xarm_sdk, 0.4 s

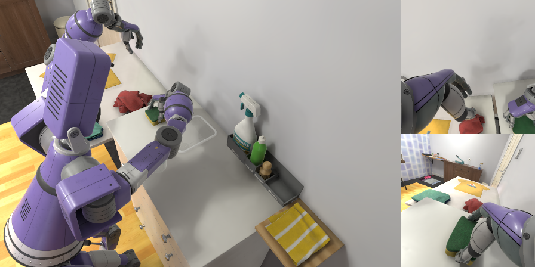R 492 221 976, -34 3 -94, 9 100 0, 78, tips 15 2 125, 23 96 127, 7 95 125, -10 40 63. L 495 340 1270, 3 -8 -100, -94 -34 0, 32, tips 15 -23 124, 23 -70 126, 6 -70 125, -10 -40 66. Base. Camera 13 -694 1955, 43 52 -74, 78 -62 2
right.set_servo_cartesian([492.2, 220.5, 976.4, 179.8, -20.1, 175.0])
right.set_gripper_position(693)
right.move_thumb(15.2, 2.2, 125.1)
right.move_index(23.2, 95.6, 127.2)
right.move_middle(6.5, 95.2, 125.2)
right.move_ring(-10.1, 40.4, 62.9)
left.set_servo_cartesian([495.2, 339.5, 1270.5, 179.8, -5.1, -70.0])
left.set_gripper_position(284)
left.move_thumb(14.9, -23.3, 124.2)
left.move_index(23.3, -70.5, 125.5)
left.move_middle(6.1, -70.1, 125.3)
left.move_ring(-9.9, -40.2, 65.9)
base.move(0.0, 0.0, 0.0)

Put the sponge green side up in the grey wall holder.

right.set_servo_cartesian([488.2, 210.7, 1023.0, 179.8, -20.1, 172.0])
right.set_gripper_position(522)
right.move_thumb(15.1, 11.5, 125.7)
right.move_index(23.3, 95.2, 126.9)
right.move_middle(6.5, 90.3, 125.2)
right.move_ring(-10.1, 41.4, 58.0)
left.set_servo_cartesian([495.2, 339.8, 1270.4, 179.8, -5.1, -70.0])
left.move_thumb(14.9, -22.7, 124.1)
left.move_index(23.6, -70.9, 125.5)
left.move_middle(6.0, -70.2, 125.5)
left.move_ring(-9.9, -40.1, 66.0)
